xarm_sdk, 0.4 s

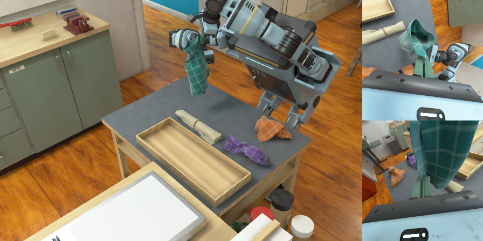R 446 -95 1040, 49 80 -35, 85 -52 -1, 2. L 485 -79 1226, -1 -44 -90, -52 -77 37, 2. Base. Camera 1425 945 1890, -48 -62 -62, -76 65 -6
right.set_servo_cartesian([445.7, -94.7, 1039.6, -178.3, -69.3, 56.8])
right.set_gripper_position(15)
left.set_servo_cartesian([484.6, -78.6, 1226.4, 157.4, -12.9, -28.8])
left.set_gripper_position(16)
base.move(0.0, 0.0, 0.0)

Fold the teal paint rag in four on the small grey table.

right.set_servo_cartesian([449.8, -131.5, 1051.8, -179.5, -65.1, 62.6])
right.set_gripper_position(35)
left.set_servo_cartesian([483.4, -58.8, 1216.3, 158.7, -16.5, -36.2])
left.set_gripper_position(31)
